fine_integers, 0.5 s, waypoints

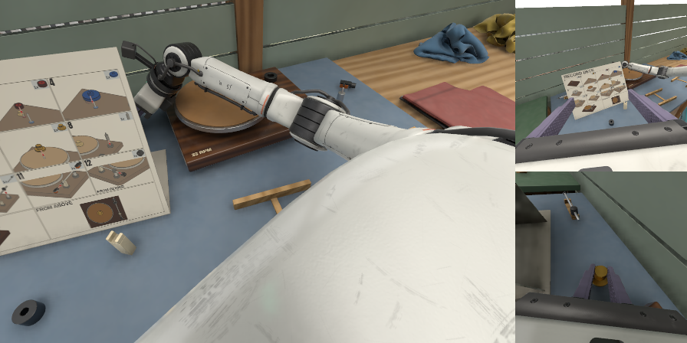R 728 -169 28, 59 47 -66, 62 -78 0, 29. L 328 280 348, 65 -67 -35, -71 -70 3, 128. Base. Head -45 50. Camera 125 -54 422, 45 -45 -77, -71 -71 0
72783,-16920,2828,-24886,-8672,-11323,2940,32823,27984,34796,20913,-8477,14339,12800,0,0,0,-7842,8730

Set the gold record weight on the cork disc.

70132,-20145,10738,-25042,-8435,-11421,135,32791,27994,34805,20910,-8477,14344,12800,1,-3,0,-7835,8729
